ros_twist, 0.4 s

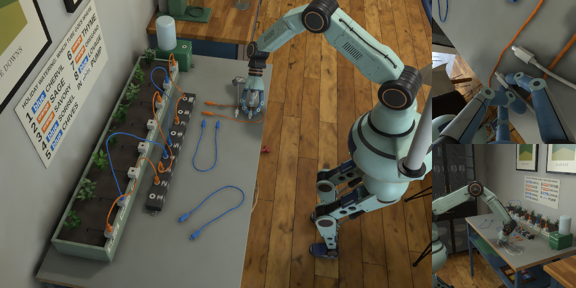R 482 -65 839, -1 65 -76, 0 -76 -65, 21, tips 0 27 106, 13 5 145, -13 5 146. Base. Camera 417 1136 2072, 11 -63 -77, -98 -18 1

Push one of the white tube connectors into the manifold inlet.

twist: {linear: {x: 0.000, y: 0.000, z: 0.000}, angular: {x: 0.00, y: 0.00, z: 0.00}}
gripper: {position: 0.004}
thumb: {thumb_x: 0.000, thumb_y: 0.000, thumb_z: -0.006}
index: {index_x: -0.015, index_y: -0.012, index_z: -0.011}
middle: {middle_x: 0.015, middle_y: -0.012, middle_z: -0.011}
cmd_vel: {linear: {x: 0.000, y: 0.000}, angular: {z: 0.000}}
